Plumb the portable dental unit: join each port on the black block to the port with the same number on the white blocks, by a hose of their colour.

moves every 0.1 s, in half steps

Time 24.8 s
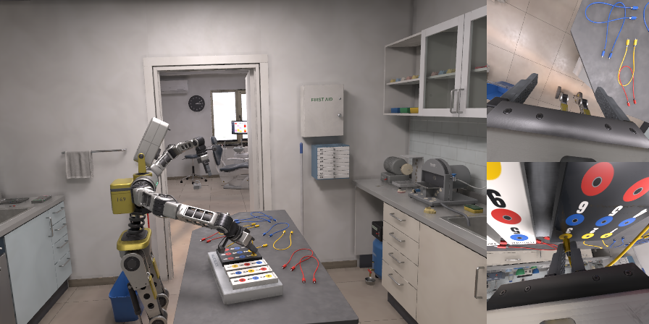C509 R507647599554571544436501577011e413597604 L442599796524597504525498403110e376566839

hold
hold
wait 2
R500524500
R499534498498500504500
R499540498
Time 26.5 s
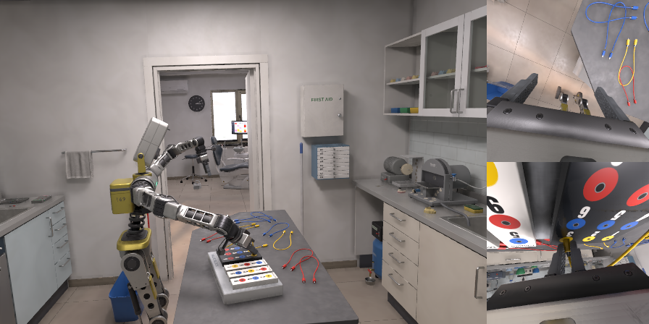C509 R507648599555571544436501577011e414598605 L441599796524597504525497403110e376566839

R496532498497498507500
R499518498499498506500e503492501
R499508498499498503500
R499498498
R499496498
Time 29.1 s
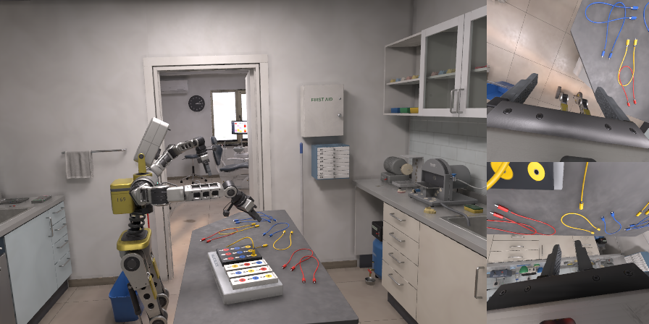C509 R514626638556576534449500586029e412584605 L442599796524597504525498403110e376566839

R525582580498508501500e542508530
R521596563498506501500e541510533
R517600551
R512590540500502500500
R506576527500502500500
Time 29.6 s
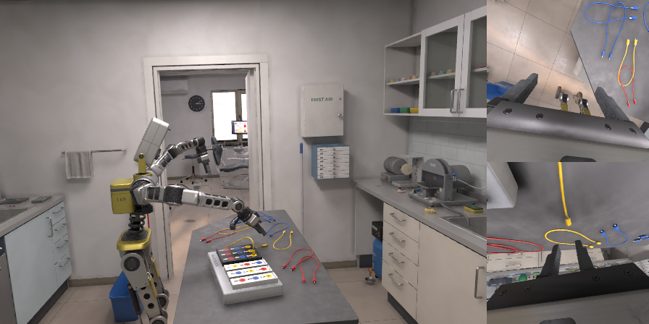C509 R519651655557577530453500588029e423588614 L442599796524597504525498403110e376566839

R506556516500502500500
R503538508
R501518502
hold
hold
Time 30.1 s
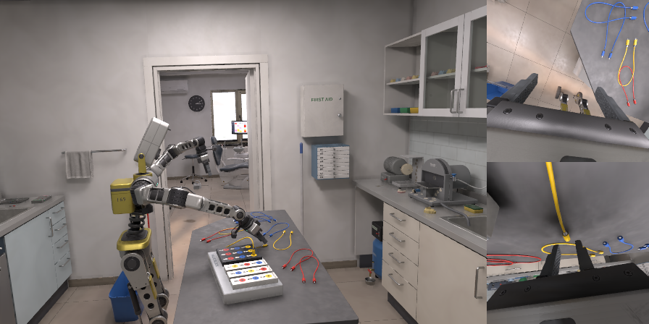C509 R520660657557577530454500589029e426591617 L442599796524597504525498403110e376566839

hold
hold
R500510500
R501520502
R501526502
R500524500
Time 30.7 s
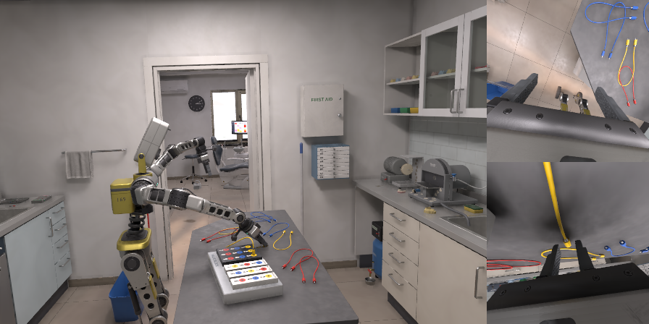C509 R520664657557577530454500589029e427593617 L442599796524597504525498403110e376566839

R500518500
R500512500
R500506500
hold
R500502500500500500471
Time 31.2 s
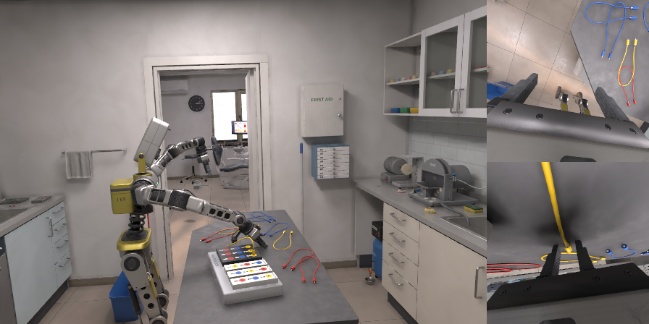C509 R520666657557576530454500589029e427594618 L442599796524597504525498403110e376566839

hold
hold
hold
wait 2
R500478500
R499448498498498501500
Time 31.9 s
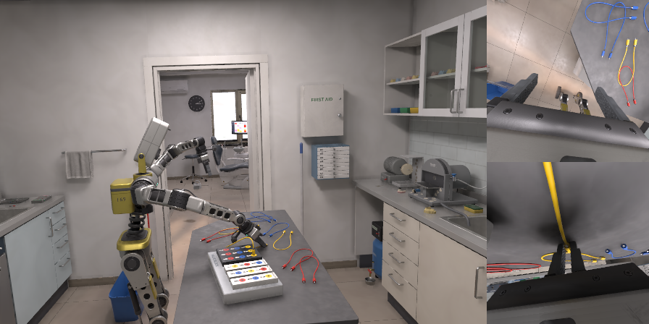C509 R520665657557577530454500589011e427593617 L442599796524597504525498403110e376566839

R497418485492496498500
R493402468483492497500
R491400451473488496500
R489406437466484496500
R488416429460482498500
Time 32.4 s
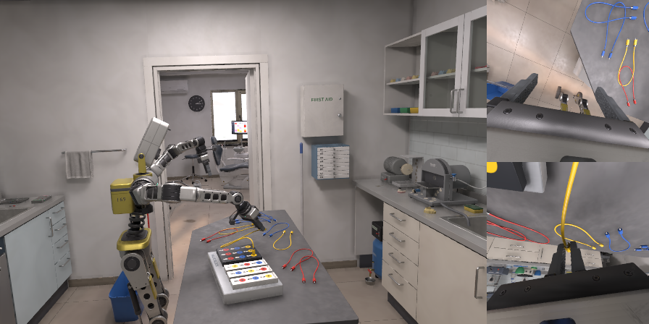C509 R518639647557580520446518582011e420583612 L442599796524597504525498403110e376566839

R487426424456480499500
R487440420452478501500
R486454415450478505500
R485466414447478507500
R484476412446476510500e493502493
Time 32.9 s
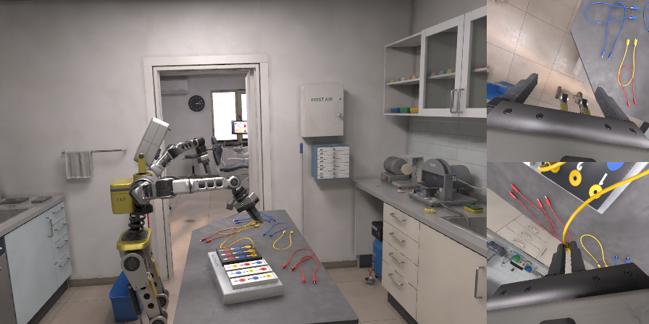C509 R514624624553584493430549553011e415578609 L442599796524597504525498403110e376566839

R484486412444476514500e494504494
R484496412445476518500
R485498414446476520500e502504499
R484502412446476524500e502508499
R483506410450478526500
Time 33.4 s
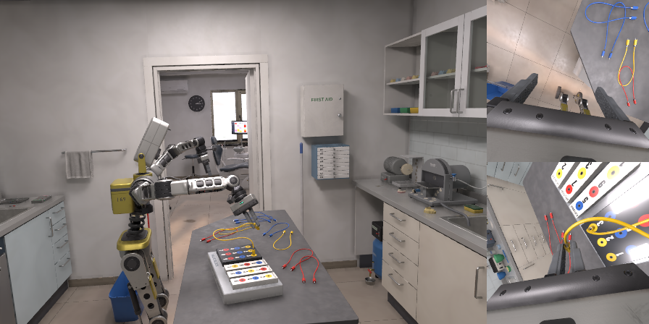C509 R509622600544581461414550507011e414579608 L442599796524597504525498403110e376566839

R483508410451478528500e501512497
R482514409454480531500e504514499
R483522407458480531500e502522496
R483532407462482530500e502526496
R483542410467484530500
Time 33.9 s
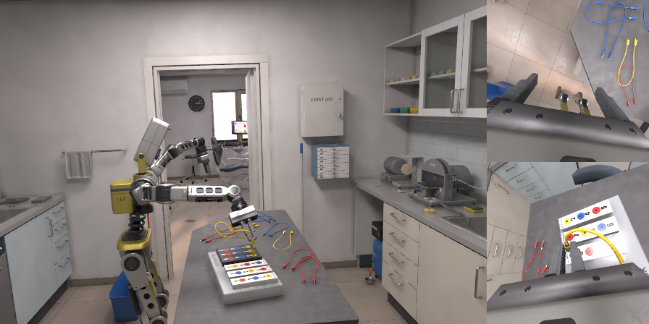C509 R504627574532570436405519474011e415584607 L442599796524597504525498403110e376566839

R487552427475488524500
R490556446483492518500e509530503
R494550470491496511500
R497538488495498503500
R499520498498498501500
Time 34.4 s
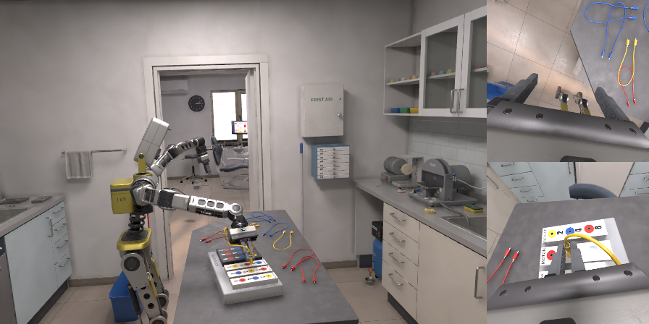C509 R502641561526564428406500466011e417591608 L442599796524597504525498403110e376566839

hold
hold
R500500500
R500502500
R500508500
R500514500
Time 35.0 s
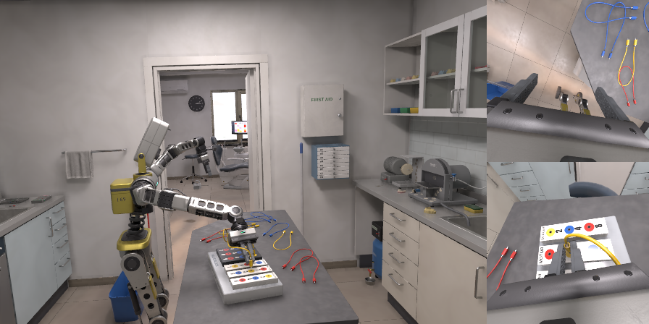C509 R502643561526565428406500466011e417591608 L442599796524597504525498403110e376566839

R500514500
R500512500
R500512500
R500514500503500501500
R501514502
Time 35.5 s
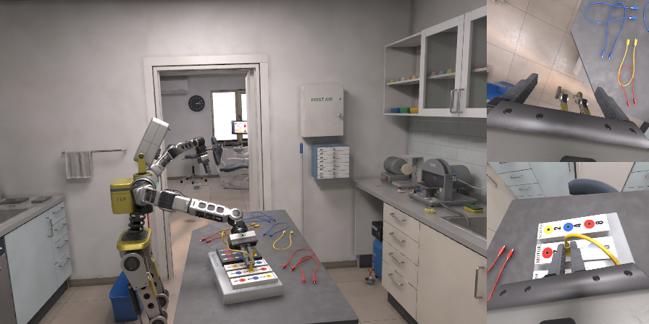C509 R502646561526565429406500466011e418592609 L442599796524597504525498403110e376566839

R501516502504500502500
R501516502
hold
hold
R499524503
R499536503507500503500
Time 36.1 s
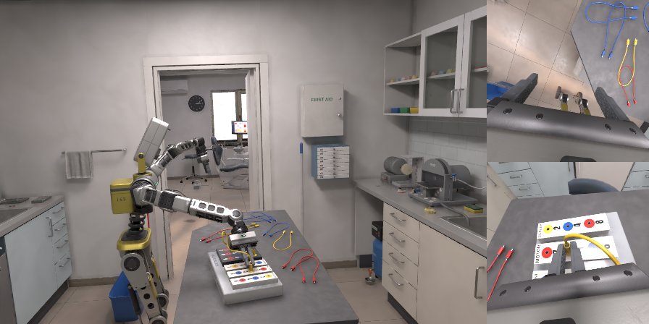C509 R502646561526565428406500466011e418593609 L442599796524597504525498403110e376566839

R499542503
R499544503508498504500
R498546504505498504500
R499550506504498502500
R499550503514500507500
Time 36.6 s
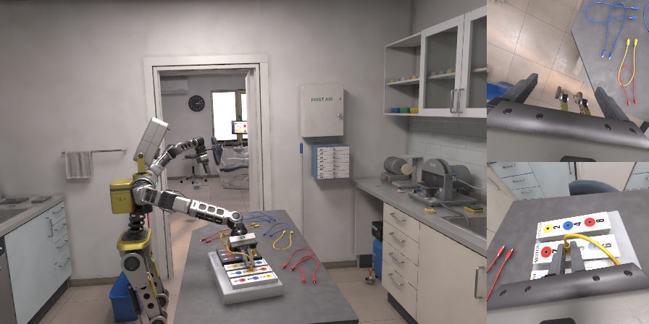C509 R502648561528562426406502466011e419594609 L441599796524597504525497403110e376566839

R498550501526500514500
R498548501519500511500
R498548501508498504500
R499548503505498504500
hold
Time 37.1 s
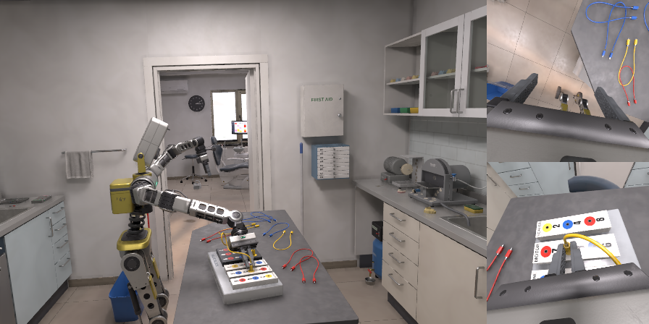C509 R502648561527565429406501466011e419594610 L441599797524597504525497403110e376566839

hold
R498532501506500506500
R500518500502500503500
R500506500501498502500
R500496500498498501500
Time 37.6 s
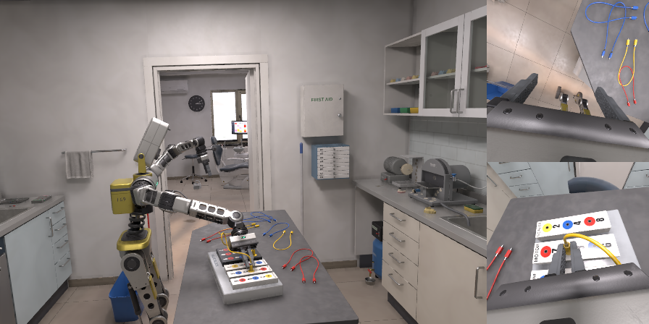C509 R502648561526565428406501466011e418593609 L442599796524597504525498403110e376566839

R500492500
hold
hold
R500492500499500498512
hold
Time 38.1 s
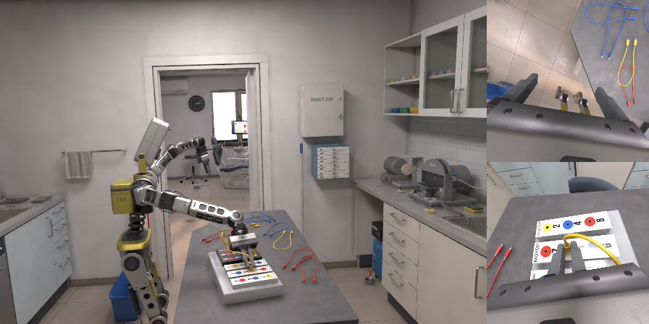C509 R502647561527565429406500465023e418593609 L442599796524597504525498403110e376566839

R498498501
hold
R497494507
R491474523
R486448543
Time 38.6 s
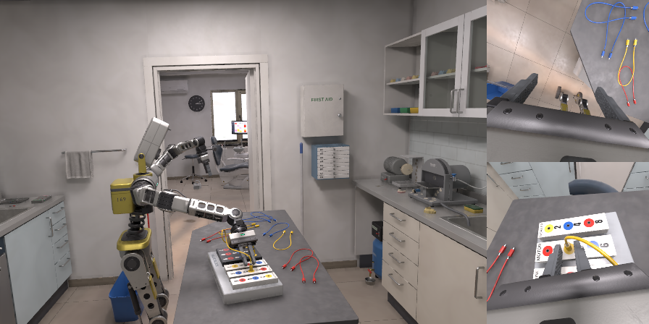C509 R501644563527564428406500465023e416591607 L442599796524597504525498403110e376566839

R484426562501498502500
R489424580503490505500
R498440598505480511500
R507460611506472513500
R512472618509468513500e507474510
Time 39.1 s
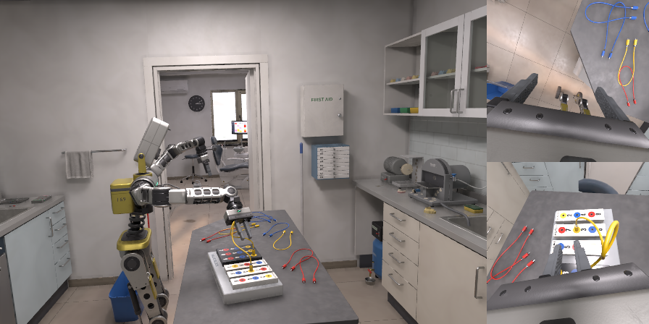C509 R499627587532568435412496452023e412586605 L442599796524597504525498403110e376566839

R512480618509466513503
R509484617508464512500
R512490618509464510500
R513492616509462510500
R512496618508460509500
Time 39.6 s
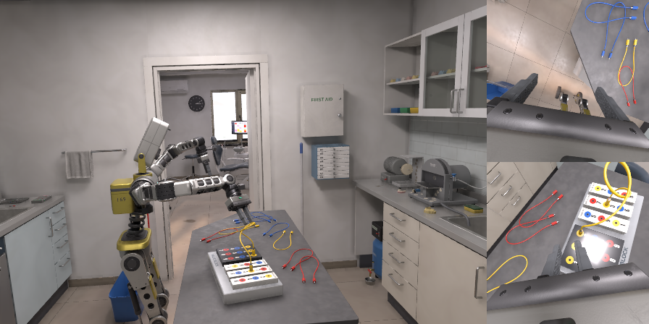C509 R503622620544577454434493425026e416581609 L442599796524597504525498403110e376566839

R512496618509460506500
R511498616509460503500
R511500616508460502500e520488523
R511500616508458502500e521488524
R511500616509458499500e522492526
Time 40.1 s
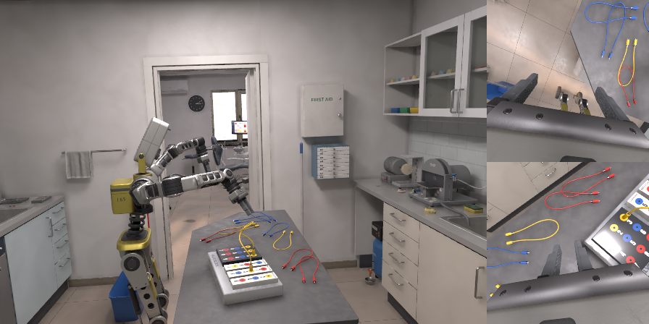C509 R506622652554581479468497405026e422578615 L442599796524597504525498403110e376566839

R511506616508458497503
R511510616507460496500
R512516615506460494500
R512522615504462492500
R511530613504464492500
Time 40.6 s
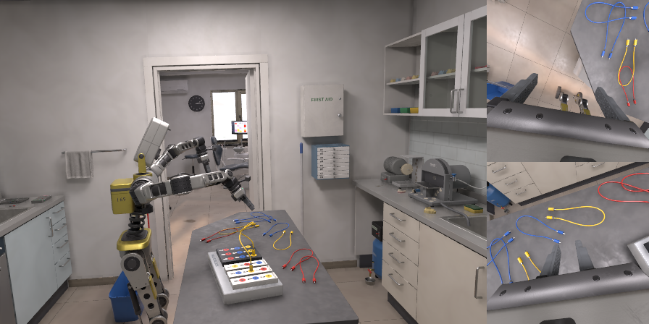C509 R509625684561579506506503400029e430579625 L442599796524597504525498403110e376566839

R511538613504466492500e534512550
R510550611502468492500
R508562605501472490500
R508572598501474490500
R509578593499478491500
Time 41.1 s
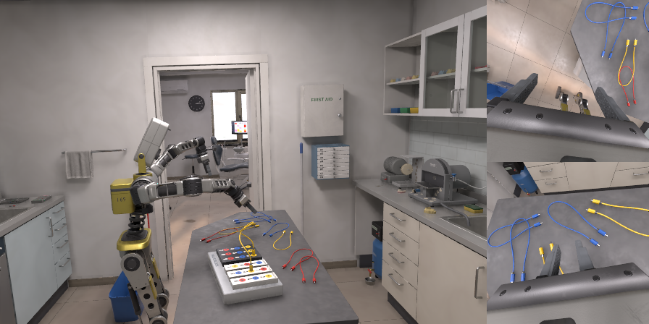C509 R512640715562574525535503406029e440586641 L442599796524597504525498403110e376566839

R509576581500480493500
R506570566501484494500
R504560545501490494500
R502546525499494496500
R502530511
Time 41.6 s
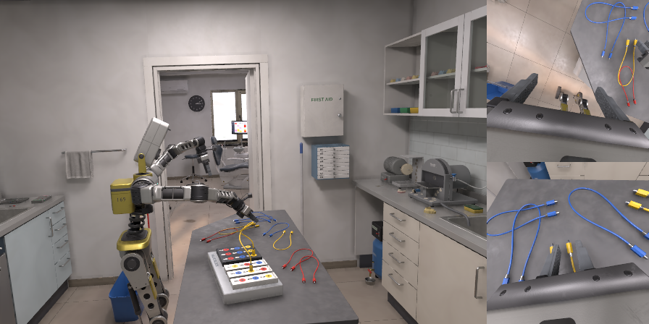C509 R513658731562571533547500412029e444596653 L442599796524597504525498403110e376566839

hold
hold
hold
hold
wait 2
R501500497
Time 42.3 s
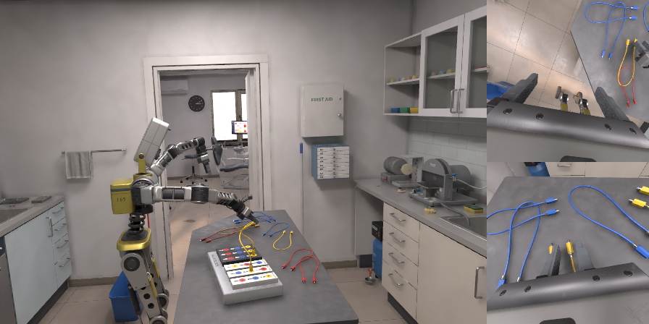C509 R513659731562571533547500412029e444597654 L442599796524597504525498403110e376566839

hold
R500500500
hold
R500502500
R503510501
R504520502
R504526502500498500500
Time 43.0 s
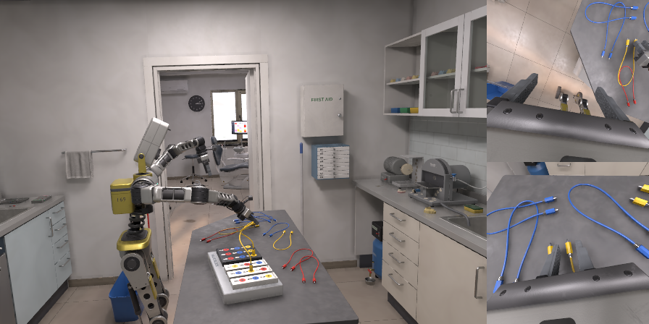C509 R514662731562571533547500412029e444599655 L442599796524597504525498403110e376566839

R504526502
R501518502
R498512501
hold
R500502500
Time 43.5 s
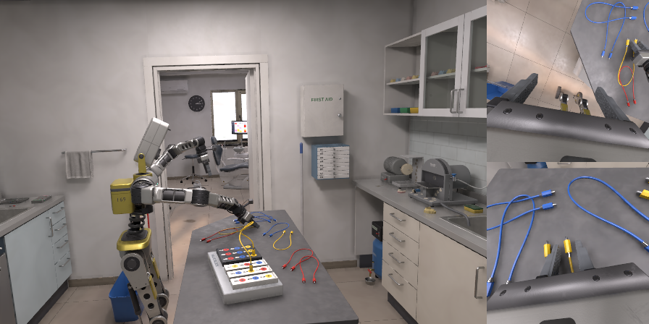C509 R514666731562571534548500412029e444601656 L442599796524597504525498403110e376566839

R500502500500500500471
hold
hold
hold
hold
hold
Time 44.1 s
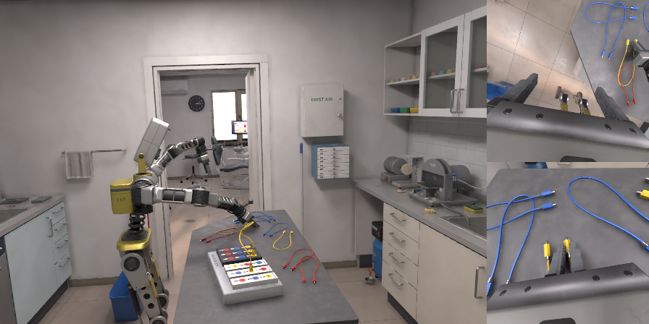C509 R514666731562571534548500412011e444601656 L442599796524597504525498403110e376566839

R492478498504502502500
R479454495505506504500
R458434485512512507500
R432428478519518511500
R416430472523522513500e479466430
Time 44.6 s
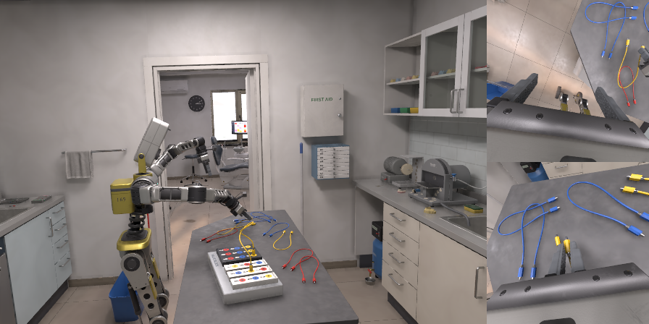C509 R502651728561571535538513408011e442595646 L442599796524597504525498403110e376566839

R408436471526524517500
R407442469527526518500
R408444468527528518500
R416440465528530520500
R427434460529530521500
